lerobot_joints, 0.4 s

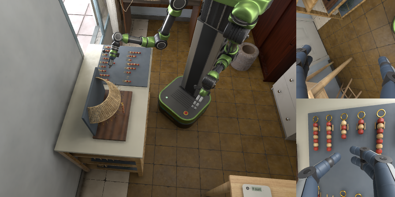R joints 39 8 100 50 -83 94, 546 -465 72, 38 -10 -92, -68 -71 -21, 18, tips 0 -18 145, 12 17 147, -12 17 146. L joints 8 -34 134 0 -108 -1, 300 252 22, 52 7 -85, -84 -11 -53, 126, tips 0 75 145, 12 -74 147, -12 -74 146. Torso joints 595. Base. Camera 1078 499 1340, -36 -36 -86, -71 71 0
{"right_j1.pos": 39.4, "right_j2.pos": 8.3, "right_j3.pos": 99.9, "right_j4.pos": 49.7, "right_j5.pos": -82.6, "right_j6.pos": 94.1, "right_grip.pos": 14, "right_thumb_x.pos": 0.0, "right_thumb_y.pos": -17.8, "right_thumb_z.pos": 145.5, "right_index_x.pos": 11.5, "right_index_y.pos": 16.7, "right_index_z.pos": 146.7, "right_middle_x.pos": -11.5, "right_middle_y.pos": 17.4, "right_middle_z.pos": 146.3, "left_j1.pos": 8.3, "left_j2.pos": -34.4, "left_j3.pos": 134.5, "left_j4.pos": -0.1, "left_j5.pos": -108.1, "left_j6.pos": -0.5, "left_grip.pos": 100, "left_thumb_x.pos": 0.0, "left_thumb_y.pos": 75.2, "left_thumb_z.pos": 145.4, "left_index_x.pos": 11.5, "left_index_y.pos": -74.0, "left_index_z.pos": 146.6, "left_middle_x.pos": -11.5, "left_middle_y.pos": -73.8, "left_middle_z.pos": 146.4, "t1.pos": 594.9, "forward.pos": 0.0, "left.pos": 0.0, "turn_left.pos": 0.0}

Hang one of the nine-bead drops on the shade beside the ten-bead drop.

{"right_j1.pos": 43.3, "right_j2.pos": 21.6, "right_j3.pos": 83.8, "right_j4.pos": 42.4, "right_j5.pos": -94.4, "right_j6.pos": 101.7, "right_grip.pos": 14, "right_thumb_x.pos": 0.0, "right_thumb_y.pos": -17.3, "right_thumb_z.pos": 145.5, "right_index_x.pos": 11.5, "right_index_y.pos": 16.6, "right_index_z.pos": 146.8, "right_middle_x.pos": -11.5, "right_middle_y.pos": 17.5, "right_middle_z.pos": 146.2, "left_j1.pos": 8.2, "left_j2.pos": -34.3, "left_j3.pos": 134.5, "left_j4.pos": -0.1, "left_j5.pos": -108.1, "left_j6.pos": -0.5, "left_grip.pos": 100, "left_thumb_x.pos": 0.0, "left_thumb_y.pos": 75.2, "left_thumb_z.pos": 145.4, "left_index_x.pos": 11.5, "left_index_y.pos": -74.0, "left_index_z.pos": 146.6, "left_middle_x.pos": -11.5, "left_middle_y.pos": -73.8, "left_middle_z.pos": 146.4, "t1.pos": 595.0, "forward.pos": 0.0, "left.pos": 0.0, "turn_left.pos": 0.0}
